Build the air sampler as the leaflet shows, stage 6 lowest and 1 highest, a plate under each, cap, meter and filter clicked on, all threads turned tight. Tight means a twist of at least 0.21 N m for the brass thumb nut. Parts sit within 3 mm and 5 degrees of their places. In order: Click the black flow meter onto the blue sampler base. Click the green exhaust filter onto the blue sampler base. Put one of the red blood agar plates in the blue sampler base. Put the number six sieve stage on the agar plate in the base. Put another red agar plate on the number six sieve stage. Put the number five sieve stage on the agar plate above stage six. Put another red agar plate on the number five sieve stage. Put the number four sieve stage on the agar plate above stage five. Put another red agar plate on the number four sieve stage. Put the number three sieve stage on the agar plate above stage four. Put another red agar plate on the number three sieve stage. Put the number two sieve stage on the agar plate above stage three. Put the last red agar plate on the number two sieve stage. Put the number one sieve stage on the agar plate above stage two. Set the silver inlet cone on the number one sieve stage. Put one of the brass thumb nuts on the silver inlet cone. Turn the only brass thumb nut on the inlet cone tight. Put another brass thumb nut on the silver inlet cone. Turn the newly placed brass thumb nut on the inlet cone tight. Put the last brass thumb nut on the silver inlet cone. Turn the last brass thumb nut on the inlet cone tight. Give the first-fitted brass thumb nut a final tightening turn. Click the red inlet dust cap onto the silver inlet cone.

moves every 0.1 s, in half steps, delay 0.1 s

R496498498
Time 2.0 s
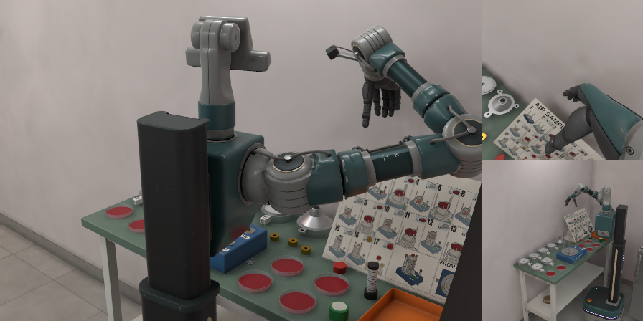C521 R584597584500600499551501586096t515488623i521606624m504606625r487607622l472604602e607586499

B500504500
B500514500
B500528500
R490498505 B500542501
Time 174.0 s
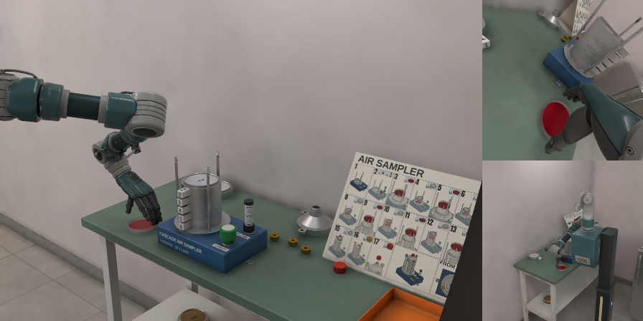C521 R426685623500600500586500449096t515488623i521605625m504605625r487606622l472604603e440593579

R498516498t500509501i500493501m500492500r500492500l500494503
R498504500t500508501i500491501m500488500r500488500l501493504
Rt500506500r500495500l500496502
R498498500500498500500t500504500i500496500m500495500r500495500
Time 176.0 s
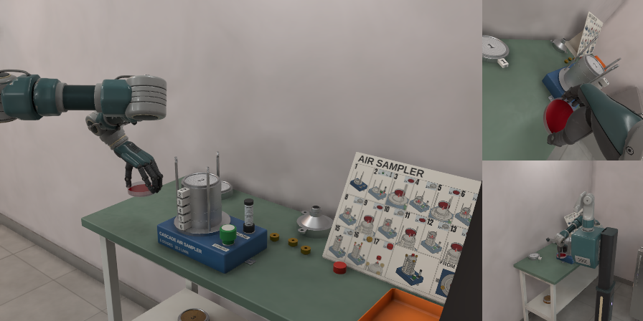C521 R428656622500600500596500474079t516500625i521594626m504596625r488592621l472593608e443577564

R527396484500472498500t498516500
R537400479500472498500
R546404475498472500500
R558414468498472500500
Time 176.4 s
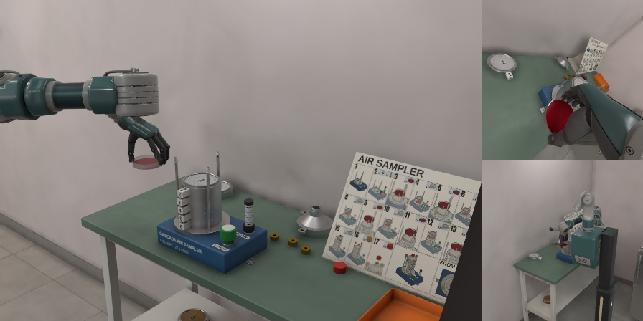C521 R434634619500600501600500494079t515501625i521594626m504596625r488592621l472593608e441571545

R570428463500472500500
R579448458500472498500
R589468454500472498500
R593492451500472498500
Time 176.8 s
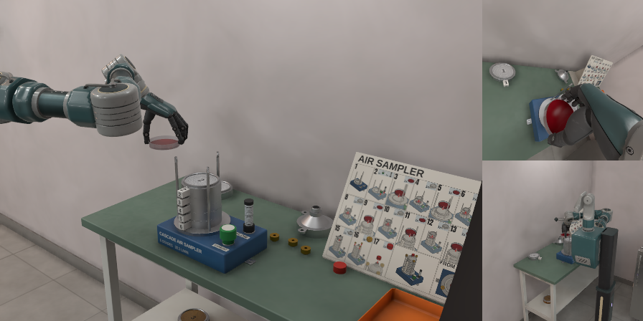C521 R449619612499600500599501514079t515501625i521594626m504596625r488592621l472593608e434575525

R589510452500472498500
R573520459500476498500
R554522470500482498500e476520472
R527514486500490498500e489514489
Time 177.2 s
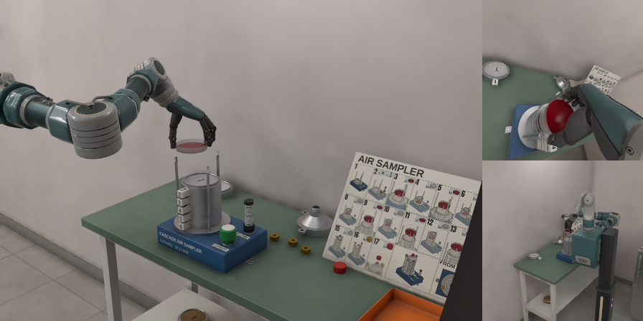C521 R467620602499600500594500533079t515501625i521594626m504596625r488592621l472593608e425581513

R506504498
R496500500
hold
R498502500
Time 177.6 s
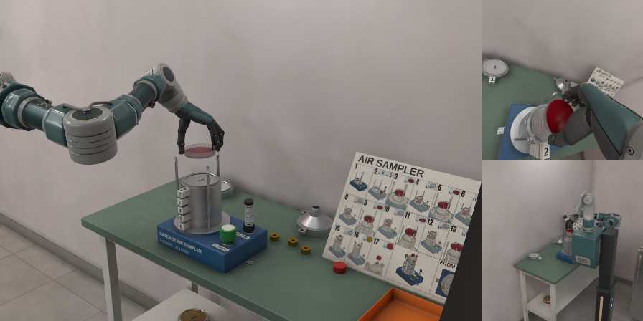C521 R471622600500600500593500537079t515501625i521594626m504596625r488592621l472593608e424583511

R500520500500500502500
R500540500
R498560500500500502500
R498566500
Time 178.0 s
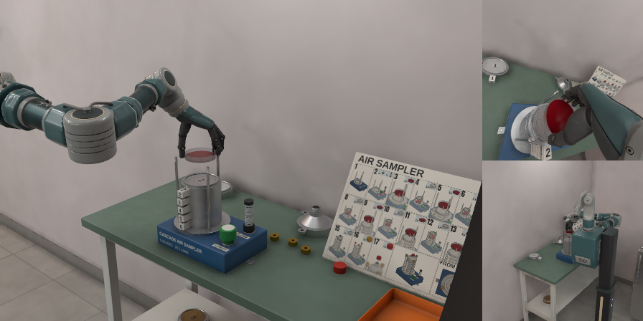C521 R471626600499600500593501537079t515501625i521594626m504596625r488592621l472593608e424583511

R498558500
R496540500
R496520500
hold
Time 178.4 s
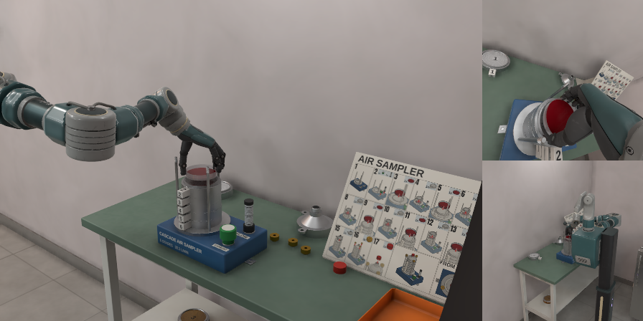C521 R471638600499600500593501537079t515501625i521594626m504596625r488592621l472593608e424582511

hold
hold
R496508498
R496516498502500500500t500511501i500496500m500495500r500497500
R496512496t500504500i500499500m500498500r500499500
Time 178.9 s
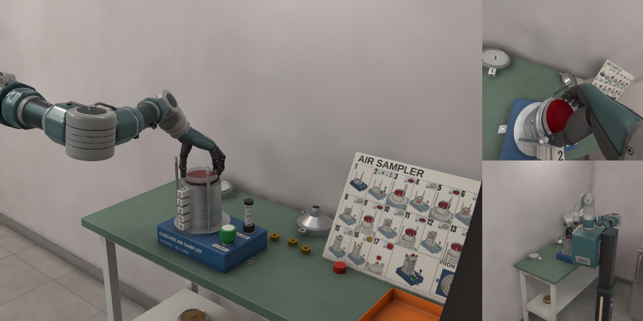C521 R471640600499600501593501537079t515501625i521594626m504596625r488592621l472593608e424582511

R498504498t500499500i500501500m500501500r500501500
Rt500499500i500501500m500502500r500502500l500501499
Rt500499500i500502500m500503500r500502500l500502499
Rt500499500i500503500m500504500r500503500l500503499
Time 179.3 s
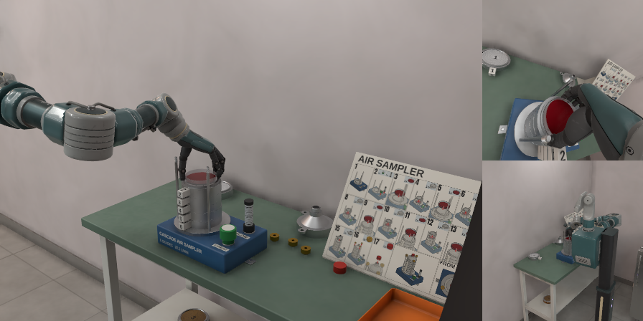C521 R471641600499600502593500537082t515498624i521595626m504596625r487593621l472593608e424582511

Rt500494500i500505500m500506501r500507500l500506498
Rt500492499i500507499m500507500r500508500l500508496
Rt500492498i500507498m500504500r500508500
Rt500497499i500503499r500505500
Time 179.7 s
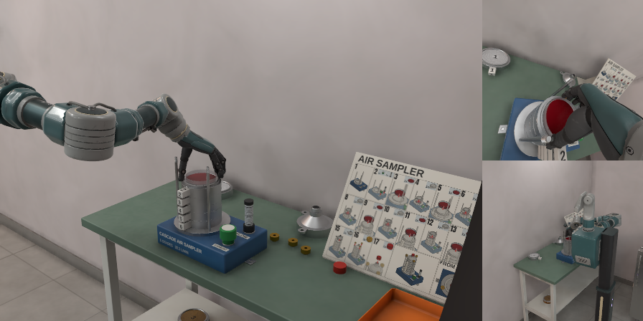C521 R471642600499600501593501537092t515494625i521600626m504602626r487598622l472597606e424582511

Rt500499500
hold
hold
hold
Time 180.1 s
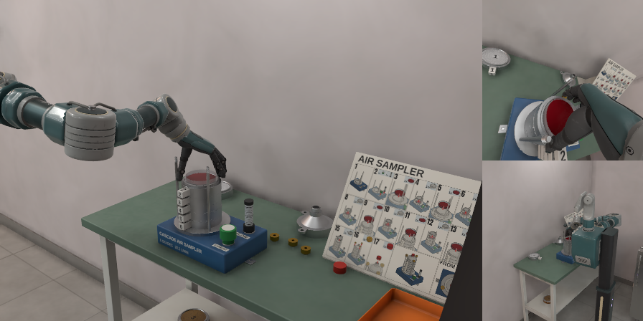C521 R471642600499600501593501537096t515489623i521604625m504604625r487604622l472601604e424582511

hold
R496470498
R496440498t500498499i500502499m500503500r500503500l499504498e494510494
R496414500t500492496i500508496m500508497r500509497l500506496e498510500
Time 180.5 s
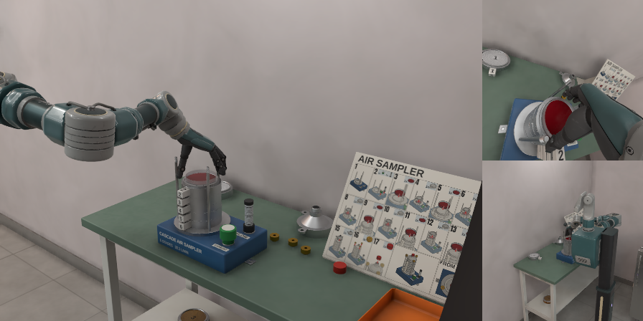C521 R471640600498600501593501537096t515490624i521604625m504604625r487604622l472601604e424582511

R496400504t500487493i500513492m500513493r501510495l500510493
R497394512500498500500t502483491i499513492m500513492r501512492l500513490
R498398524500496500500t499486492i500514491m500514491r500514490l498516487
R499422548498496498500t497492495
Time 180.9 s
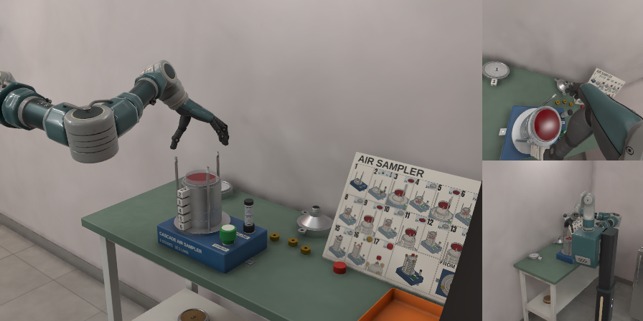C521 R471617602499600502593501538096t516475616i521617617m504618618r488617615l473611597e425583512

R501452574t499496497
R502502588500498500500i500502498
R502542588500496500500
R502568582
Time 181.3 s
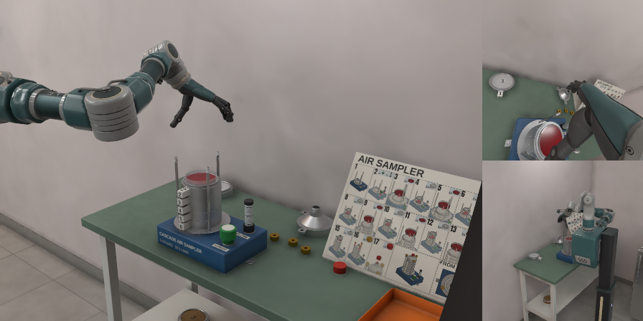C521 R472612617499600501592501540096t515469612i521624612m504625614r487625609l471621589e433575524

R501574576502498498500
R501578572502498498500e523486565
R501580568500496498500e521486569
R501580568
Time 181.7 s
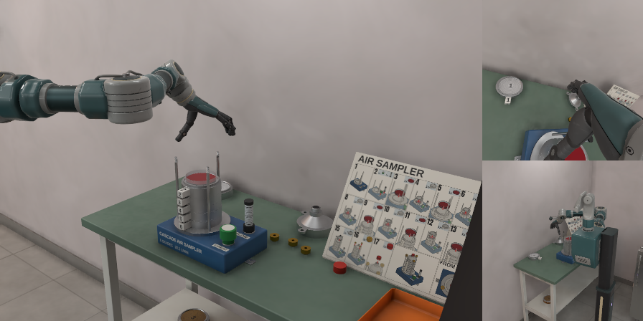C521 R473628633499600500591500542096t515469612i521625612m504625614r487626609l471621589e439572538

R501582568502498498500
R501582568502498498500
R501580568502496498500
R501580568
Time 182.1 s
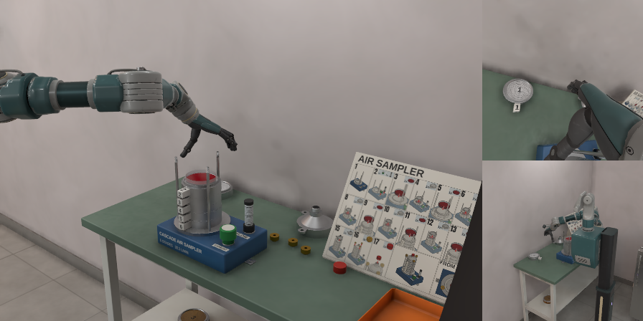C521 R474645648500600500590500543096t515469612i521625612m504625614r487626609l471621589e442572554

R501578570500498500500
R501578572500498500500
R501574574502496498500
R499570576
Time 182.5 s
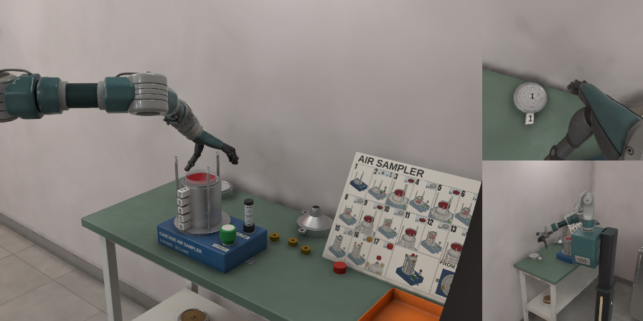C521 R475662663500600500589500545096t515469612i521625612m504625614r487626609l471621589e443578573

R501562578500498498500
R501546570500498498500
R500528556
R500510530
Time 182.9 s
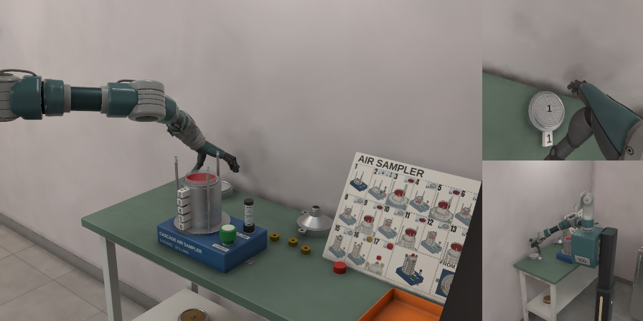C521 R476675678501600500588499547096t515469612i521625612m504625614r487626609l471621589e438587592

hold
R498496498
hold
R498500500
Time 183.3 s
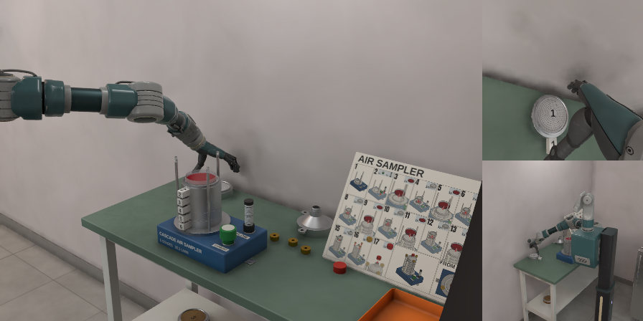C521 R476675681501600500588499547096t515469612i521625612m504625614r487626609l471621589e436589596

R498518504500498500500
R496540506
R496552504502498500500
R498552500
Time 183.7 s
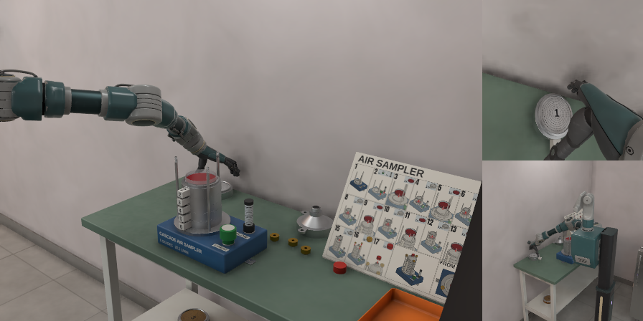C521 R476681682501600500588499548096t515469612i521625612m504625614r487626609l471621589e435591598

R498542498
R496530498t500503501i500497502m500495502r500497502l501497503
R496514500t500506503i500495504m500493504r500495504l501495505
Rt500505503i500495504r500495504
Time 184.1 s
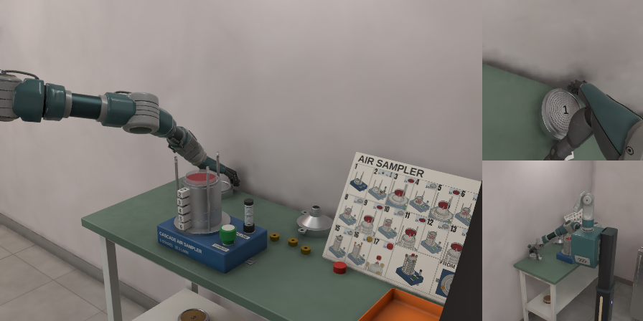C521 R476689682501600501587499549096t515470612i521623612m504623614r487624610l471619590e433597600

Ri500496504m500496504r500495504l500496504
Ri500495504m500496504r500495504l500495504
Rt500501501i500494504m500498502r500495504l500495504
Rt500502501i500498500m500501499r500494504l500495504
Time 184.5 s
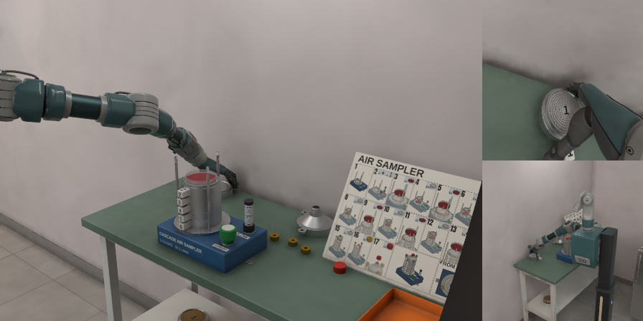C521 R476690682501600501587498548096t515475615i521618617m504617620r488618615l472613596e432598601

Rt500504502i500500499r500494504l500495504
Rt500504502r500493503l500495503
Rt500504502r500494503l500495504
Rt500504503i500501500r500494502l500495503
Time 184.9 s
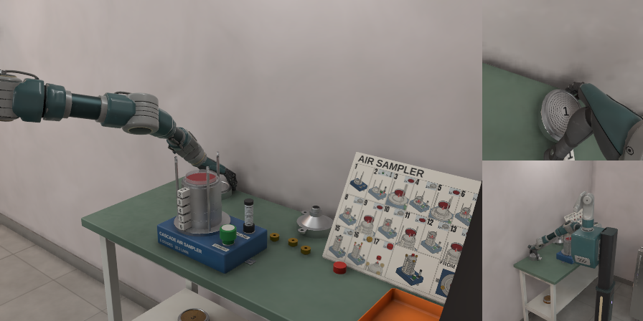C521 R476690682501600501587499548096t515479618i521617617m504619618r488610620l472606601e432598601

Rr500501500l500497502
Rt500503502r500501499
Rt500506503r500502499
Rt500506503
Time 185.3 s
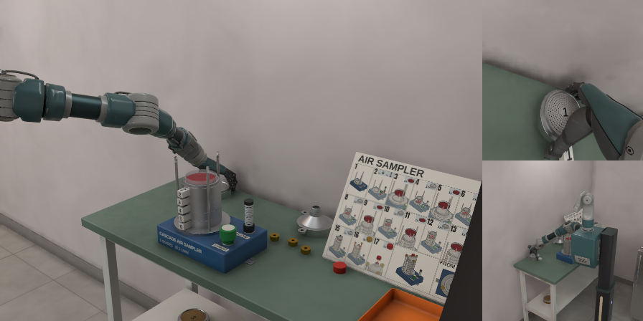C521 R476690682501600501587499548096t515482620i521618617m504619618r487609620l472603603e432598601

Rt500506503
Rt500506502
Rt501502501i500498501m500499501r500503499l500505497
Rt500510503i500494503m500496501l500507496
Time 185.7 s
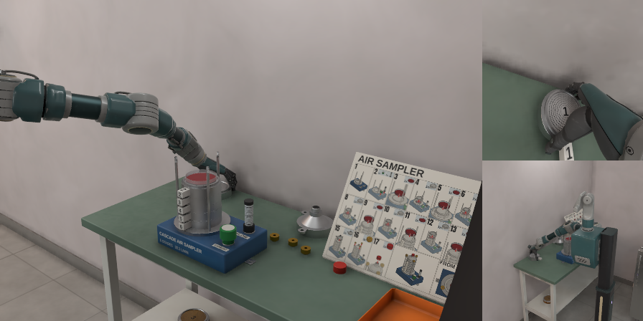C521 R476690682501600501587499548096t515488623i521618617m504619618r487610620l472603603e432598601

Rt501522504i500488505m500493502
Rt501533504i499484505m500491502r500500499
Ri499484505r500499500
Rt501531503i499480506m500489503r500494502l500499501
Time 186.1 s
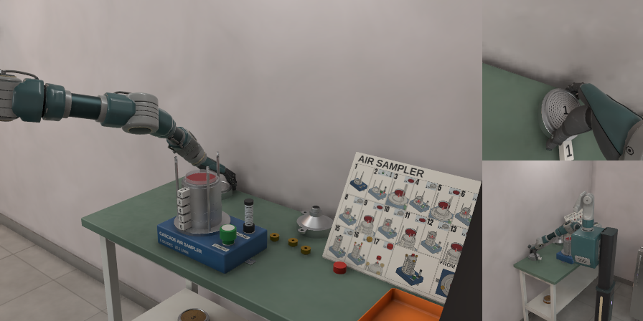C521 R476689682501600501587499549096t516495624i521617617m503617619r487613619l472608600e432598601

Rt499528503i499477508m501487504r500494502
Rt498526502
R496496498m501489503r501495502
R496474496
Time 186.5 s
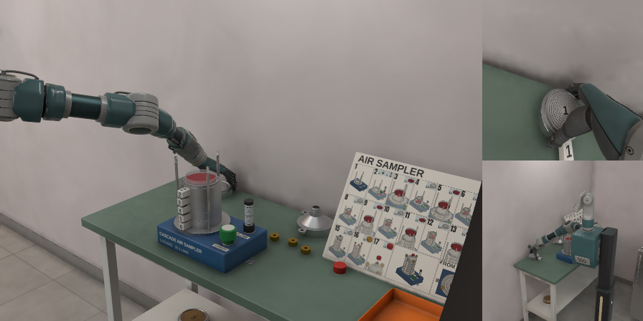C521 R476689682501600502587498548096t515496625i521615619m503615620r487610619l472607600e432598601

R495444492e517460485
R497412480500502500500t499529503i500482506m501491502
R493398464
R492396446498502500500
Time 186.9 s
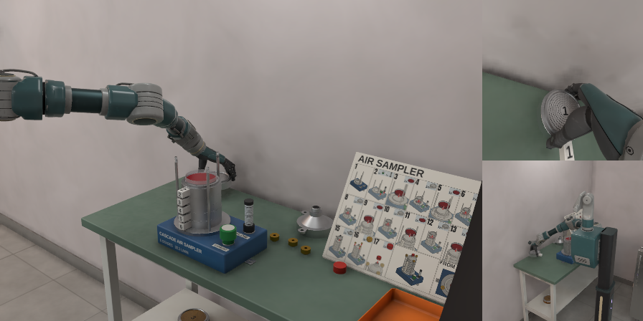C521 R476677680501600502588498548096t515494625i522614620m504614620r488609620l472607600e436590596

R494400436498502500500
R493406428500504500500
R493412424t501531502i498482505m500492501r500496501
R490416418
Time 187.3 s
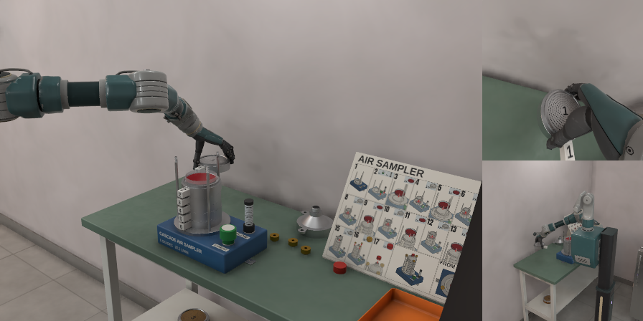C521 R475657666502600502589498546096t514494625i522614620m504614621r488610620l472607600e442578579

R490420416498502500500
R490422412498504500500
R492424410
R492428408500502502500
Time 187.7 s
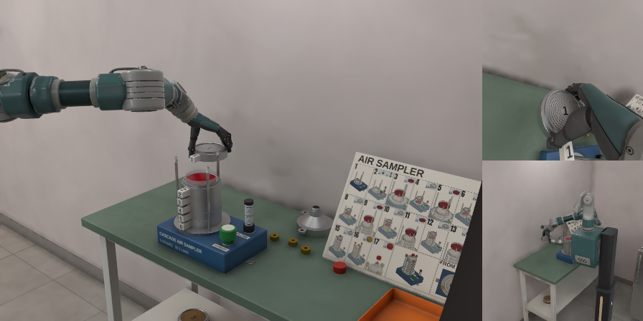C521 R473641648502600501590498544096t515496625i521615619m503614620r487610620l472607600e443572558

R491432406500502500500
R491434404498504500500
R491436402
R489442399498502500500
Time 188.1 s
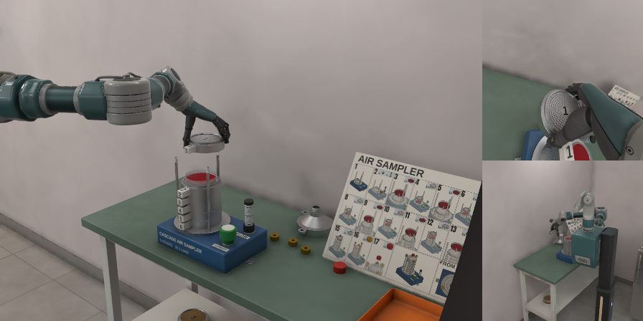C521 R472629631502600501590498543096t515495625i521614619m503614620r487609620l472607600e439572537

R489450395500502500500
R490462392500504500500
R491476396e442548418
R492506420498502500500
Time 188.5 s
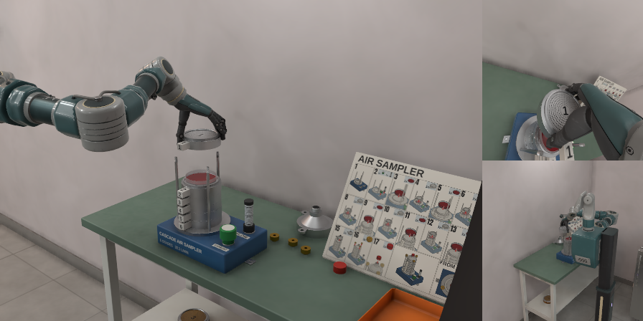C521 R470619610502600502591498541096t515495625i521614619m503614620r487609620l472607600e429579517

R495528452
R496526478
Rt499529503i499481506m501491502r501495501
hold
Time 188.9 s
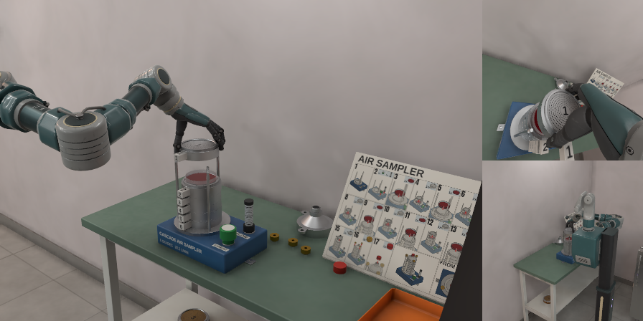C521 R469622598502600501592498540096t515495625i521614619m503614620r487609620l472607600e421585508

hold
R502518500500504502500i499482505r501497501
R506540502500506502500
R504558502
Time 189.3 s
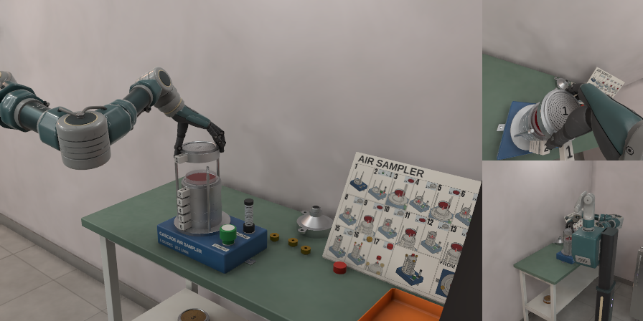C521 R470625598501600501592499538096t514494625i521614619m504614620r487610620l472607600e422585508

R500564502500502498500
R496556500e498504498
R496540500
R498518500
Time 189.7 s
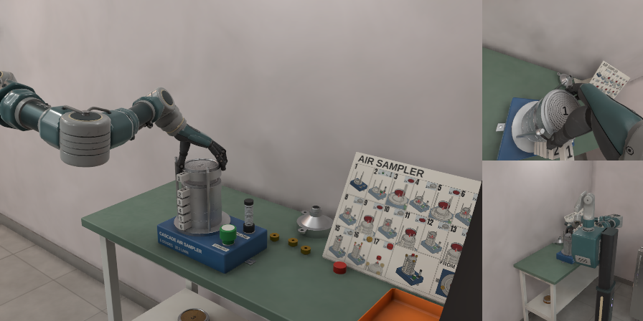C521 R470637598501600501593499537096t514494625i521614619m504614620r487610620l472607600e422584509

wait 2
Rt501531503m501492502r500496501
R496498498
R496504498
R496508500500498500500
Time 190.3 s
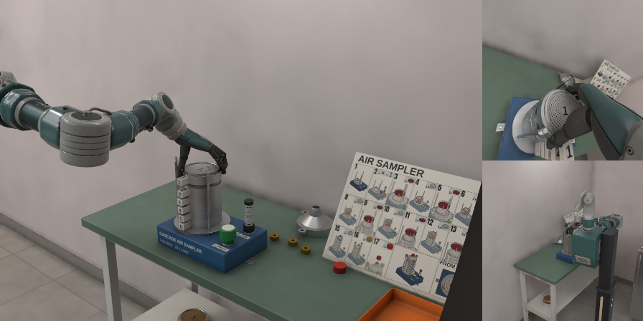C521 R470639598501600501593499537096t514494625i521614619m504615620r487610620l472607600e422584509

R498510500
R498510500t500522503i499486505m500493501r501497501
R496506498t500507502i500495502m500498501r500499500
R496502498t500499500i500501500m500501500r500501500
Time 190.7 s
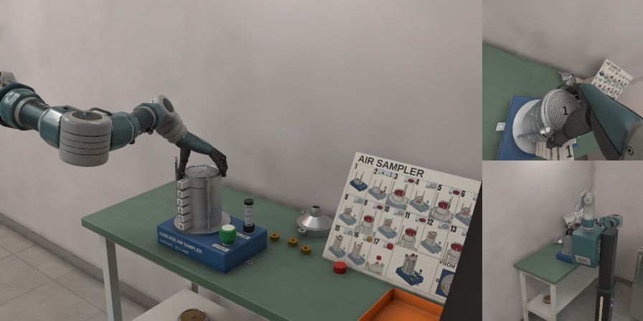C521 R470641598501600501592499538096t515495625i521615619m504615620r487610620l472607600e422584509

Rt500499499i500501499m500501499r500501499l500501499
R498502500500500500500t500499499i500501499m500502498r500502499l500502498
R498500500i500501499m500502498r500503498l500504497
Rt500492496i500505496m500506496r500507495l500507494
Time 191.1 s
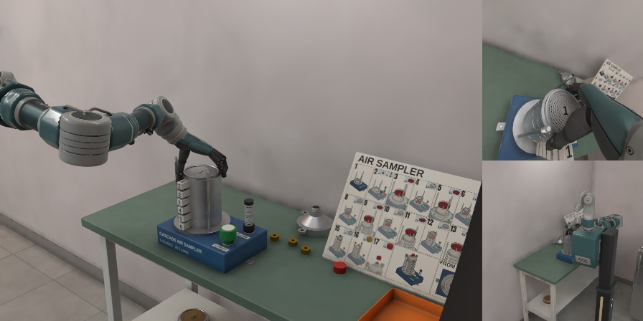C521 R470642598501600501592498538096t515492624i521617618m503617619r487611619l472608600e422584509

Rt500484492i500510491m500510492r501508494l500510492
Rt500481490i500508493m500507494r500509494l499509492
Rt501486493i500503498m501502498r500507495
Rt500492495i500498502
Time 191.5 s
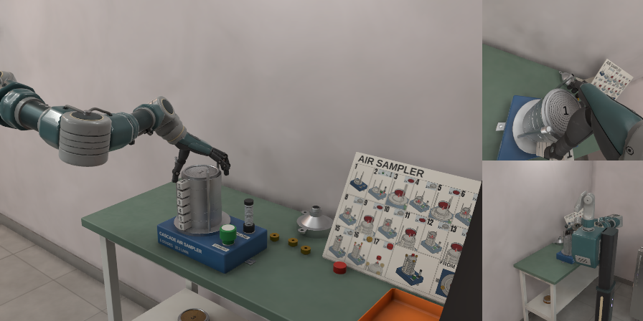C521 R470642598501600501592498538096t515478617i521625610m503625612r488620613l471618591e422584509

Rm500498502
Rm500499501
hold
hold
R496474500
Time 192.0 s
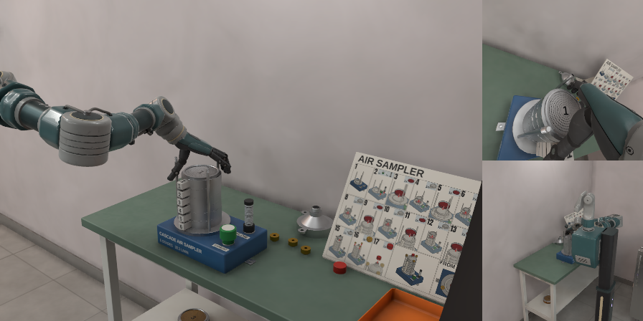C521 R470642598501600501592498538096t515470612i521623612m504624614r487624610l471620590e422584509

R496448500
R496426500
R496418498e500504502
R496428498e500506500
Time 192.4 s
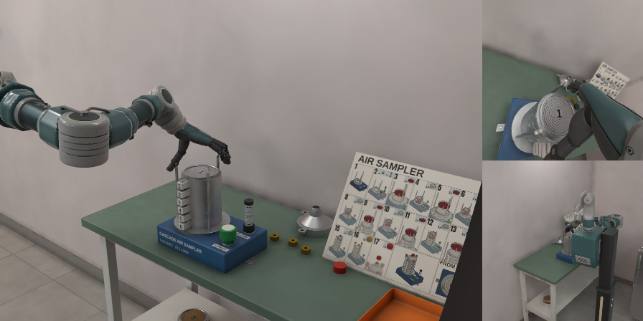C521 R470633598501600501593498538096t515470612i521623612m504624614r487624610l471620590e422584508

R498448500e502502502
R498472500e502502504
hold
hold
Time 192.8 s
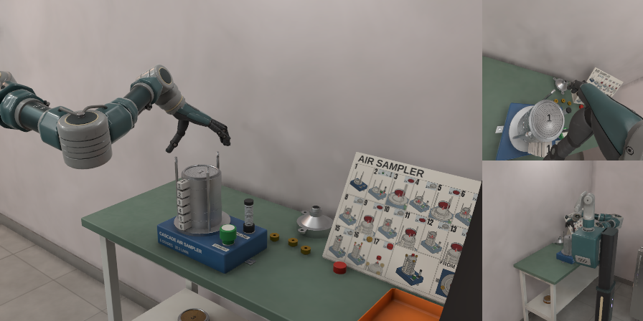C521 R470622598502600501592498538096t515470612i521623612m504624614r487624610l471620590e422585509

hold
B500499500
B500496500
B500491500
B500485500
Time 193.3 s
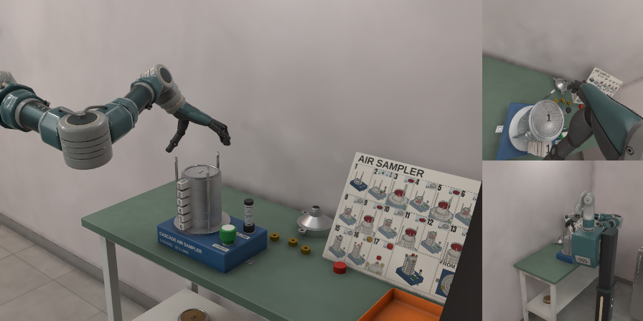C521 R470622598501600501592498538096t515470612i521623612m504624614r487624610l471620590e423585509

B501480500
B501475500
B501471500
B500467500
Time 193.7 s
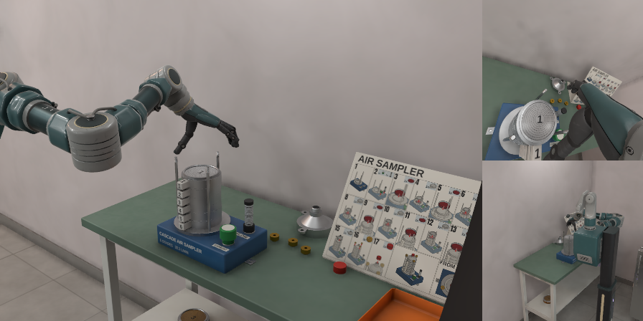C521 R476622594501600501592498538096t515470612i521623612m504624614r487624610l471620590e429585505

B500464500
B501461500
B501458500
B501455500
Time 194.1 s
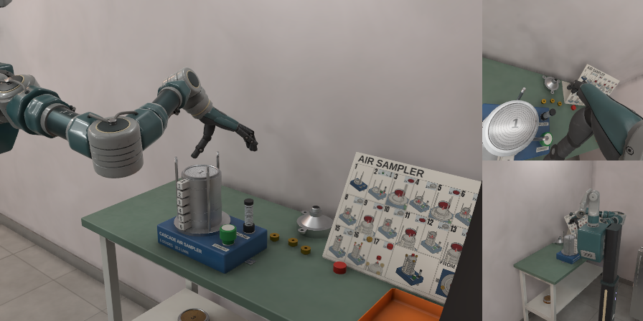C521 R490622586501600501592498538096t515470612i521623612m504624614r487624610l471620590e442585497

B501453500
B501451500
B501450500
B501449500
